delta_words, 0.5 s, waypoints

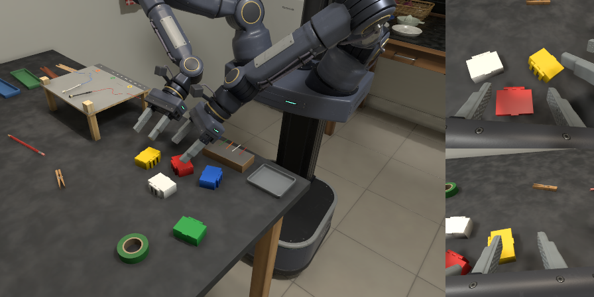R -197 533 792, -52 50 -69, -80 0 60, 50. L -94 538 725, -67 70 -23, -33 0 95, 78. Camera 603, 1 59 80, 100 -2 0

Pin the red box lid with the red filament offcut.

R right 0 L right 11 down 3 near 1 ccw 6 tipleft 1
